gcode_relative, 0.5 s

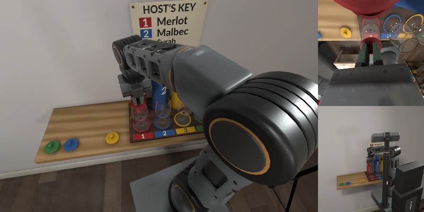R 379 82 192, 0 0 -100, -3 -100 0, 13. Base. Camera 11 139 592, 59 -23 -77, -36 -93 0

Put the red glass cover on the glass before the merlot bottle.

G91 G1 X0.0 Y0.0 Z-0.5 A0.2 B0.4 C0.0 S25.8
